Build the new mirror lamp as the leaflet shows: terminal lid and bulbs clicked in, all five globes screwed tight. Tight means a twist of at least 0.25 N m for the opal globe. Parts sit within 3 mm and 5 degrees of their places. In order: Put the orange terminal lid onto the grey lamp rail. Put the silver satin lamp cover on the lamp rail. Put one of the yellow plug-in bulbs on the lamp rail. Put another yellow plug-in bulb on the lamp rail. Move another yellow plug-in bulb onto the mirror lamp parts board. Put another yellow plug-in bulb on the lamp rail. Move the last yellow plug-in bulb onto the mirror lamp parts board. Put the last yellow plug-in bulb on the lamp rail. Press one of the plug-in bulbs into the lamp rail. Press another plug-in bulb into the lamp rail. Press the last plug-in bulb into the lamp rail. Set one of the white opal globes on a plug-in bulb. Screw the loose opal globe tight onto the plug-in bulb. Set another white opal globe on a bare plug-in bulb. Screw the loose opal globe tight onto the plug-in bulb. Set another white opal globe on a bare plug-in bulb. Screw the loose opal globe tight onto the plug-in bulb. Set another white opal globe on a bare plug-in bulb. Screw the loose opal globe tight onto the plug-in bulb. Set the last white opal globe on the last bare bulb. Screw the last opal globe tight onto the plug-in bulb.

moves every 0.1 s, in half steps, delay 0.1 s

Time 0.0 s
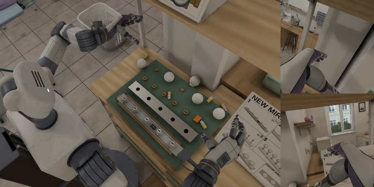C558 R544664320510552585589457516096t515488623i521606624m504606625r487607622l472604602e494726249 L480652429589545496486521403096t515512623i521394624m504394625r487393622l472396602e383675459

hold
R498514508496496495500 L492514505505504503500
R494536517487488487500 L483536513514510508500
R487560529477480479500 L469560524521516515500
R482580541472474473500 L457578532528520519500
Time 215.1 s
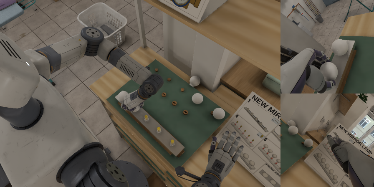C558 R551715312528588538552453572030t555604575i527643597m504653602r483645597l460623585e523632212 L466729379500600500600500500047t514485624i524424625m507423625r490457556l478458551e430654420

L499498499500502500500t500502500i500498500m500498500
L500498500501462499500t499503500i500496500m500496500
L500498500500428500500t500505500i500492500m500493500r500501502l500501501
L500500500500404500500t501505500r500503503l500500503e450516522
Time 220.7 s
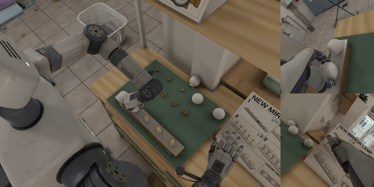C558 R551715312528588538552453572030t555604575i527643597m504653602r483645597l460623585e523632212 L466729379500600500599500485048t514485624i524423626m506423626r490457556l478458551e433651419

L500500500500436500500t500504500i500494500m500494500
L500500500500410500500t501505500i500493500m500493500r500501502l500500503e454514521
L499502499500396500500t501503500i500496500m500496500r500501506l501502505
L501500499499392499500r500501505l501503505
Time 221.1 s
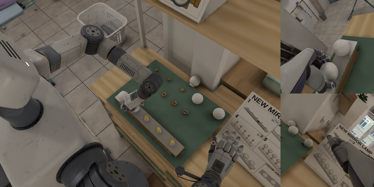C558 R551715312528588538552453572030t555604575i527643597m504653602r483645597l460623585e523632212 L465729379500600500597500524058t514489624i524417626m506417626r490459557l478458551e428653422

L501500499499392499500l501502504e418512531
L500500500501390499500r500500502l500500503
L500500500500388500500r500500502l500500502
L500500500499388499500l500500502e399504522
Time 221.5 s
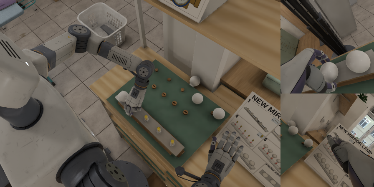C558 R551715312528588538552453572030t555604575i527643597m504653602r483645597l460623585e523632212 L466729379500600501551500586061t515491624i524415625m506415626r490460562l479461557e412656428

L501500501500390497500r500500502
L503500500500390497500r500500502
L501500499500392497500r500500502
L500498497499398499500e416512491
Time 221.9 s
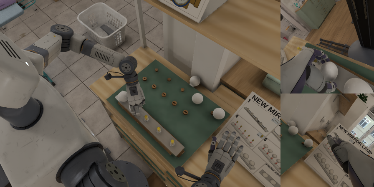C558 R551715312528588538552453572030t555604575i527643597m504653602r483645597l460623585e523632212 L466730379499600501473499596061t515491624i524415625m506415626r490460564l479461559e391656431

L500498497499402499500e412546469
L501498499500406497500e417568452
L500500500501408499500
L501500501501404499500
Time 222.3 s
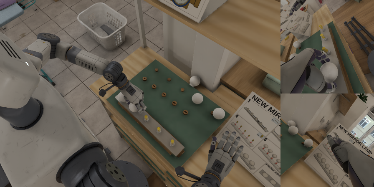C558 R551715312528588538552453572030t555604575i527643597m504653602r483645597l460623585e523632212 L466729379499600499416499554061t515491624i524415625m506415626r490460566l479461559e374664426

L501500501503396497500
L501498501503398497500t500489500i500511500m501511500
L501496501503410500500t500488500i500512500m501512500
L501498501503436500500t500489500i500511500m500511500
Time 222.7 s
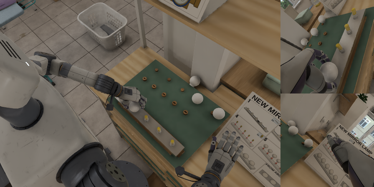C558 R551715312528588538552453572030t555604575i527643597m504653602r483645597l460623585e523632212 L466730380500600499401499486057t515489624i524417626m506417626r490460566l479461559e367679413

L503498500501466499500t501498499i499498499m500498499
Lt502491499i499500499m500500498r500500498l500500498
L503498500503498500500t503485498i499503499m500503498r500500497
Ll501500497
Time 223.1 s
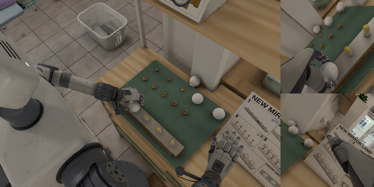C558 R551715312528588538552453572030t555604575i527643597m504653602r483645597l460623585e523632212 L466730380500600499410499457049t513487624i524422625m506423625r490460565l479461559e367686405

Lt503483498i499508500m499508499r500500497
L504498498500514500500i499509499r500500497l501499498
L504498498500538500500l500500498
L503498497500566500500t502483497r500500497l500500498
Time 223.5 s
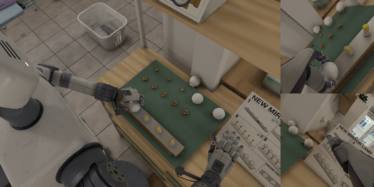C558 R551715312528588538552453572030t555604575i527643597m504653602r483645597l460623585e523632212 L466730380500600500408500460046t514485624i523423625m506424625r491460561l479460556e368686406

L503498497500588500500i500507499l500500498
L501498496499596499500r499499497l500499498
L500498497499596499500
L500498497497592500500
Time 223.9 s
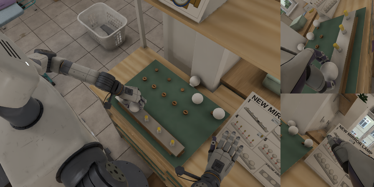C558 R551715312528588538552453572030t555604575i527643597m504653602r483645597l460623585e523632212 L466730380500600501401499516046t515485624i524423625m505425625r490460558l479460553e368673419

L500498497497590500500t500483497r500499499l500499498
L500498497499588501500e563456535
L499498499500594500500
L499498499500600500500i499508499m501507498r500499499
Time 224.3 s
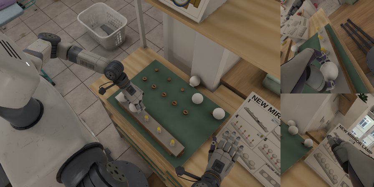C558 R551715312528588538552453572030t555604575i527643597m504653602r483645597l460623585e523632212 L466730379500600501432499573046t515485624i524423625m505424625r490459557l478459551e379661429

L497498497499602501500
L497498497499604501500
L497498497499604501500
L496498499501602501500e594494485
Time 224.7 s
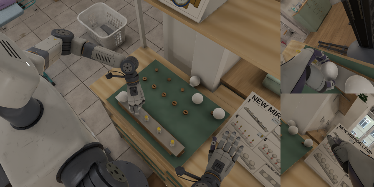C558 R551715312528588538552453572030t555604575i527643597m504653602r483645597l460623585e523632212 L466730379500600500489500599046t514484624i524423625m506424625r490458556l478458551e395661429

L496498499501590501500
L497498500501572501500
L497496500500542500500
L497496500500516500500
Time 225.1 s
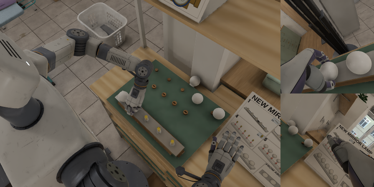C558 R551715312528588538552453572030t555604575i527643597m504653602r483645597l460623585e523632212 L466730379500600500560500580046t514484624i524423625m506424625r490458556l478458551e412660426

hold
hold
L497498500500508500500
L497498500500520500500t502475495i499513498m500512497l500500501
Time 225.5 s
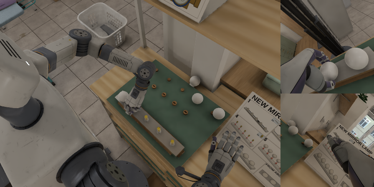C558 R551715312528588538552453572030t555604575i527643597m504653602r483645597l460623585e523632212 L466730379500600500566500575046t514484624i524423625m506424625r490458556l478458551e414660425

L497496500501532501500t503466491i499517496m500516494
L497496500501542501500r500499500
L497498503500546500500t503464490i498518496m500517494e534488493
L497496503500548500500l501500500
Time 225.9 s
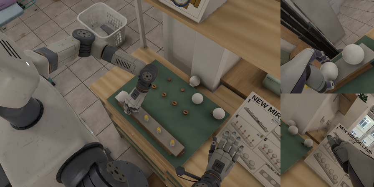C558 R551715312528588538552453572030t555604575i527643597m504653602r483645597l460623585e523632212 L466730379500600500580500560045t514484624i524424625m506425625r490458556l478458551e419659423

L497496503501548499500t501464490
L496496504500548500500
L497496506500550500500t497464489m500515495
L496496507501550501500t494464489
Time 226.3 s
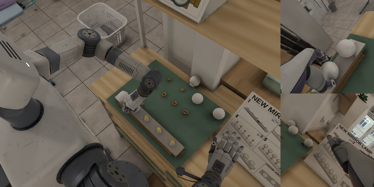C558 R551715311528588538552453572030t555604575i527643597m504653602r483645597l460623585e523632212 L466730378500600499595500530044t520484625i522424625m505426625r490457556l478458551e425657421

L496496507503538500500
L497496506503526500500t490464489
L499496507500520500500e514484499
L499496507500520500500t488464489i501519496m502513496e517476502
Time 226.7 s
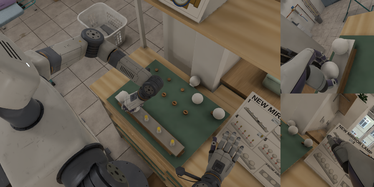C558 R551715311528588538552453572030t555604575i527643597m504653602r483645597l460623585e523632212 L466730378500600500600500505044t522484624i522423625m504428624r490457556l478458551e429656420

L499500501500494500500t487464489e494506500
Lt486464488
L497500503
L499500501501506499500t487464488m502513495
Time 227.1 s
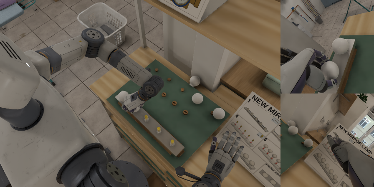C558 R551715312528588538552453572030t555604575i527643597m504653602r483645597l460623585e523632212 L466730378500600499600500506044t519484624i523424625m504428625r490457556l478458551e429656420

hold
Rt502499500i500499501
Rt518484509i499492509m501495505r500493507l500499501
Rt522456528i498481518m502481516r502458523l501485512 L497498503
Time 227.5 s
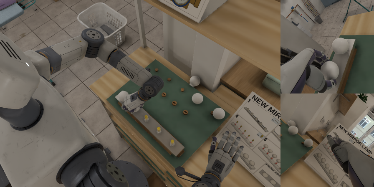C558 R551715311528588538552453572030t556604575i527643597m504653602r483645597l460623585e523632212 L466730378500600500600500506044t517484624i523423625m505427624r490457556l478458551e429657419

Rt504426543i498473521m502467520r505412509l509442517 Lt488464488i500518496
Rt461410542i498474517m501464517r507406466l517420489
Rt445426524i499480511m501471508r505440446l515435463
Rt452453506l513473459
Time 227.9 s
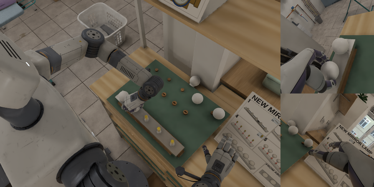C558 R551715312528588538552453572069t565535618i524617619m506622622r487558608l466566601e523632212 L466730378500600500600500506044t516484624i524424625m505427624r490457556l478458551e429657419

Rt475478497l506497482
Rt490491497l502500494
Rt496497499l501500498 L499500501500500500500
Rt498499500
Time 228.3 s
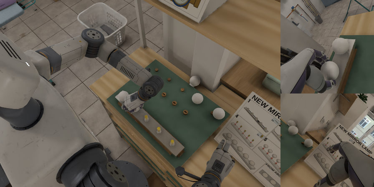C558 R551715312528588538552453572096t517489623i524604625m507606625r490540566l479539562e523632212 L466730378500600500600500506044t516484624i524424625m505427624r490457556l478458551e429657419

Rl500500499
hold
R499500507t499513501i500492500m500491500 Lt493476494i499512498m501509497
R493500526500504500500t500516501i500488500m500487500 L499498501501508499500t498494500i500503500m500502500
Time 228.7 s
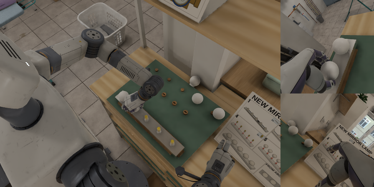C558 R551715312528588538552453572096t515488623i524604625m507606625r490540566l479539560e523632212 L466730378499600500600501509044t515484624i525424625m506427624r490457556l478458551e429657419

R487502550499508501500t500514501i500488500m500487500 L497498503501510499500t500501500i500498500m500499500
R481502572499510504500t500505500i500496500m500494500 Lt500503500i500496500m500496500
R477504587499512504500t500502500i500499500m500499500 L500498503t499506499i500493500m500493500r500500501l500500501
R475504596499512501500i500498500m500497500 L500496500t500513499i500486500m501484500r500503503l500501501e502490504
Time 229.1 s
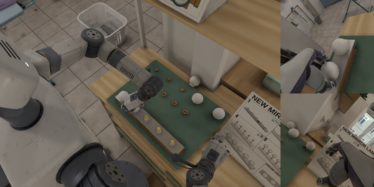C558 R548715323528589536557454569074t515503624i524592625m507592625r490540566l479539560e525640216 L465730379500600500600500505051t515488625i524421625m505424625r490457556l478458551e429656419

R475504596499512501500i500497500 L500488500t500511499i500491500r500502506l501502505e507478507
R481504596499514504500 L500468500t500505500m501491500r500500504l500501503e508464512
R495506592499514504500 L500452500499496499500t500499500m500498500r500500503l500501502e498466517
R528512582497514503500 L494448500496480496500r500500502l500500502e479476524
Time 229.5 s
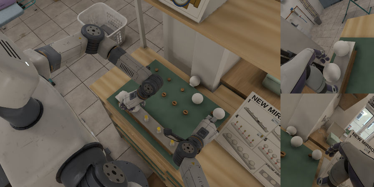C558 R544716344529590533564457563070t515504624i524589625m507590625r490540566l479539560e528657231 L465725379500600500600500504073t515498624i524410626m506410625r490459561l479460555e430652421

R559516569499514501500 L490454499494462495500i499500500e459484530
R571516559500514503500 L487466499492446490500r500500502e442490534
R565514551500512503500 L486480498491436489500r500500502l500500502
R551510539500508503500e509506546 L484486497489432488500
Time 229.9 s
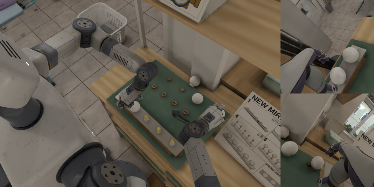C558 R556720358530591529571459557070t515504624i524589625m507590625r490540566l479539560e531666247 L464717378506600497594495534071t515496624i524410625m506410625r490459563l479460557e423648427

R534508525500506500500 L484486499491432489500r500500502e408516524
L486488504490432491500l500500501
R504500501 L489490506488432492500r500501501
R500498500500500500500 L492492512488432492500
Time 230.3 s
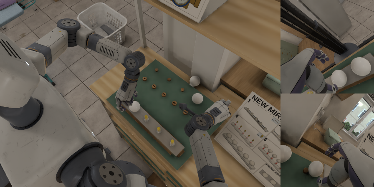C558 R562721362530591527573459554070t515504624i524589625m507590625r490540566l479539560e532667254 L461714379516599496565493575071t515496624i523410625m506410625r490459566l478460559e405651432

R500500500 L495494514487430494500l501501501
L497496519488430495500
L497498521487432496500e418490501
L497498524486432495500e418486498
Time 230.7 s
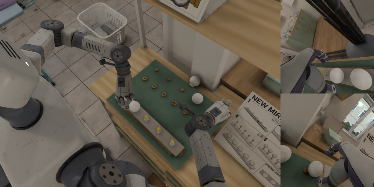C558 R562721362530591527573459555070t515504624i524589625m507590625r490540566l479539560e532667254 L460713382521598497520499598071t515496624i523410625m506410625r490460566l479461560e386651434

L494498530486432495500e419484494
L493498537486432495500
L492498544486432495500
L491498549484434494500
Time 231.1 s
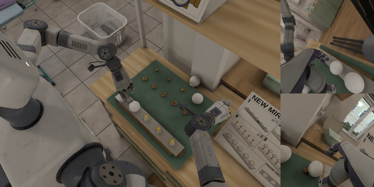C558 R562721362530591527573459555070t515504624i524589625m507590625r490540566l479539560e532667254 L460712389525597499470509595071t515496624i523410625m506410625r490460566l479461560e369648433

L488498552484434494500
L486498557485432492500
L485498559485432492500
L479500562485434492500
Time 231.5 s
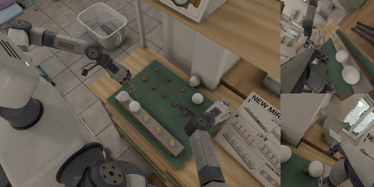C558 R562721362530591527573459555070t515504624i524589625m507590625r490540566l479539560e532667254 L457712400530595501429521568071t515496624i523410625m506410625r490460566l479461560e354642429

L475502561487438491500
L478502545491456492500
L483502528495472493500
L487502523497478494500
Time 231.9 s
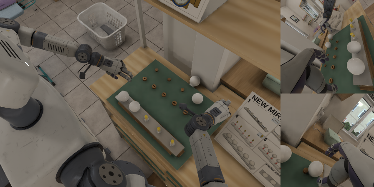C558 R562721362530591527573459555070t515504624i524589625m507590625r490540566l479539560e532667254 L453712411534594505411530535071t515496624i523410625m506410625r490460566l479461560e344636426

L487502523496480496500
L487502523496480496500
L486504522496480496500
L484504521496480496500
